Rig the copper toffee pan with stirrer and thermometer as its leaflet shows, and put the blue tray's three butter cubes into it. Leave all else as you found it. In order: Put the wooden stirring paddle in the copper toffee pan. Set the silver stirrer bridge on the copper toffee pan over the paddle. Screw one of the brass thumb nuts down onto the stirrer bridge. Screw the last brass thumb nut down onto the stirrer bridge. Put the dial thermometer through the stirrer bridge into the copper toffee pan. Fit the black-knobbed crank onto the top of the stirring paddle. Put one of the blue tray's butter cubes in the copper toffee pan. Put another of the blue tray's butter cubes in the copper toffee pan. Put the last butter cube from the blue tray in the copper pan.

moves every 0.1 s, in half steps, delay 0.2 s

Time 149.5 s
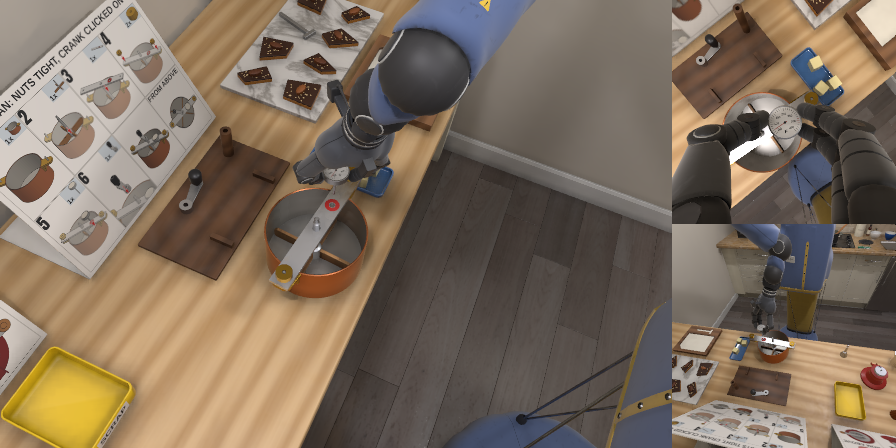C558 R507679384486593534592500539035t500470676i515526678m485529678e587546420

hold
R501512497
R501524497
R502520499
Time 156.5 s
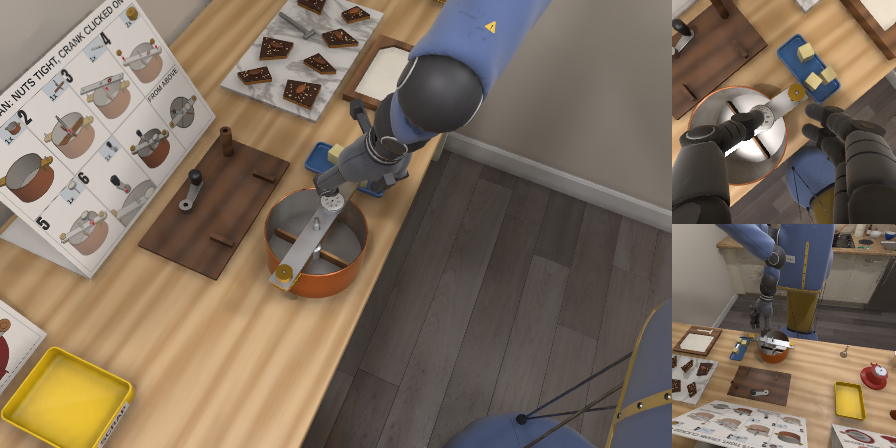C558 R514687387485593533594503534049t500464677i515535678m485534678e589551426

R450496504481552521500t500505499i500496499m500495499
R456496503481552521500t500502500i500498500m500498500
R462496503481552523500t500506499i500495499m500495499e506530530
R461496501480552524500t500502500i500499500m500499500e509530531
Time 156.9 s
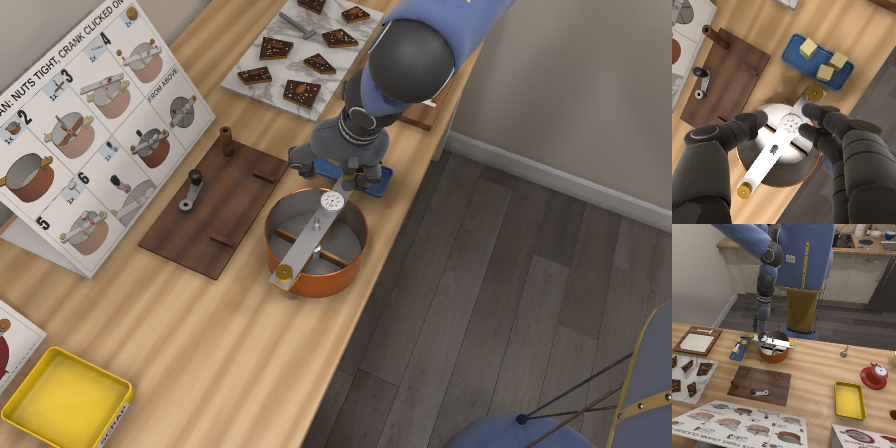C558 R503685388484595527598519494040t500468676i515531678m485530678e589557432

R461498501480552524500t500499500m500501500e508536534
R462502503479550522500e508538534
R463500505479550522500
R464500502478550520500
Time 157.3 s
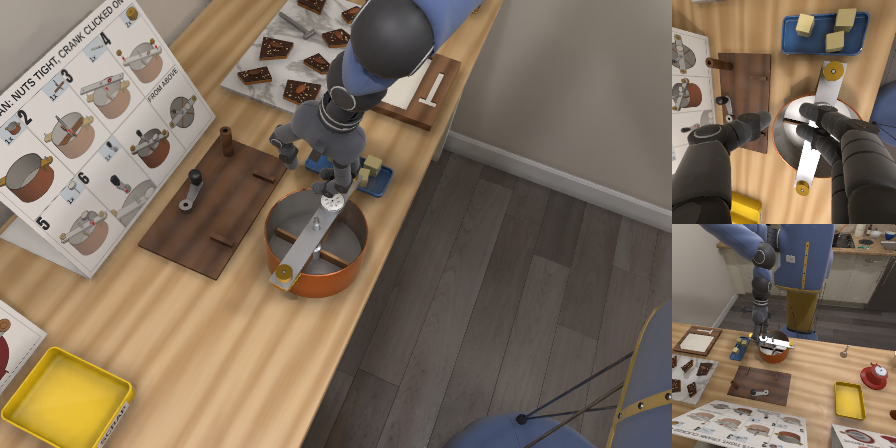C558 R493686389476595519580531448037t500470676i515529678m485529678e590563438

R466500501478550520500
R466500501478552520500
R466500501477552518500e502532521
R466500501478552516500
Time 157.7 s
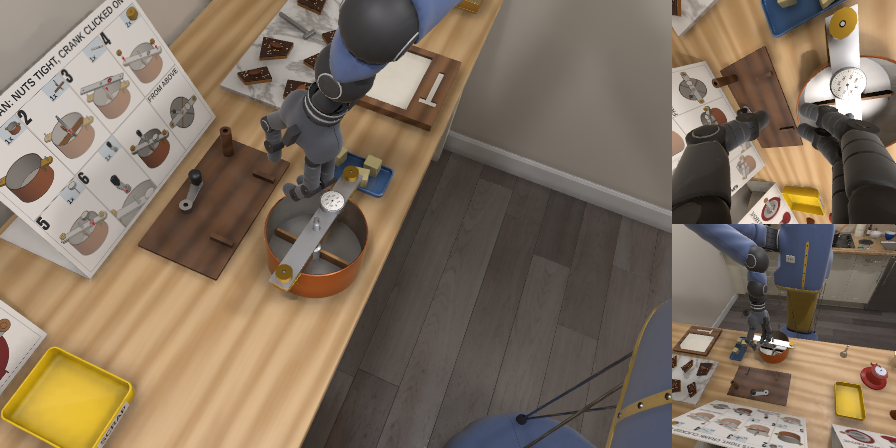C558 R486686391469594515552530420038t500469676i515530678m485530678e591571443

R464500502478554514500
R464502502479552511500
R464500502478552509500
R461500501478556505500e476526495
